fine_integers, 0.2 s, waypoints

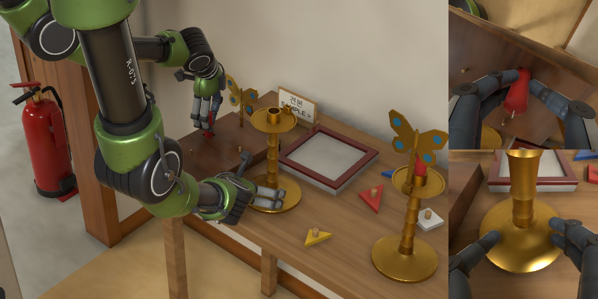R 536 -84 791, 83 2 -55, 9 -99 9, 61, tips 0 -38 145, 12 40 147, -12 42 147. L 598 153 826, -6 -2 -100, 95 32 -6, 10, tips 0 13 143, 12 -13 145, -12 -15 145. Base. Camera -368 -902 1823, 55 58 -60, 71 -70 -2
53600,-8401,79077,27240,1871,14698,6123,0,-3772,14525,1151,3965,14677,-1152,4157,14652,59812,15335,82623,-18117,-25200,735,1038,0,1322,14292,1152,-1350,14452,-1152,-1502,14507,0,0,0

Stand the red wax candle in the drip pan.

53531,-8490,78401,27281,1891,14534,6271,0,-4051,14585,1151,4004,14680,-1152,3946,14700,59896,15335,85956,-18115,-25206,746,0,0,-1240,12905,1152,544,13639,-1151,622,13564,8,15,4
